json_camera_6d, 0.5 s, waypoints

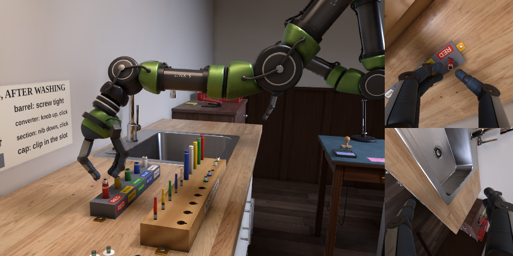R 256 -104 1359, -58 58 57, -53 -80 28, 126, tips 0 -75 146, 12 74 147, -12 74 147. L -209 106 796, 2 98 21, -83 13 -54, 23, tips 0 21 145, 12 -20 146, -12 -18 146. Base. Camera 365, 2 -98 -20
{"right": {"position": [0.256, -0.104, 1.359], "rotation": [-0.623, 0.140, -0.770, -0.528, -0.801, 0.281], "gripper": 0.126, "thumb": [0.000, -0.075, 0.146], "index": [0.012, 0.074, 0.147], "middle": [-0.012, 0.074, 0.147]}, "left": {"position": [-0.209, 0.106, 0.796], "rotation": [0.559, 0.162, -0.813, -0.829, 0.132, -0.544], "gripper": 0.023, "thumb": [0.000, 0.021, 0.145], "index": [0.012, -0.020, 0.146], "middle": [-0.012, -0.018, 0.146]}, "base": [0.000, 0.000, 0.000]}

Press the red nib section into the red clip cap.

{"right": {"position": [0.256, -0.104, 1.359], "rotation": [-0.623, 0.139, -0.770, -0.530, -0.799, 0.284], "gripper": 0.126, "thumb": [0.000, -0.075, 0.146], "index": [0.012, 0.074, 0.147], "middle": [-0.012, 0.074, 0.147]}, "left": {"position": [-0.191, 0.104, 0.802], "rotation": [0.558, 0.181, -0.810, -0.829, 0.098, -0.550], "gripper": 0.023, "thumb": [0.000, 0.020, 0.145], "index": [0.012, -0.019, 0.146], "middle": [-0.012, -0.019, 0.147]}, "base": [0.000, 0.001, 0.000]}
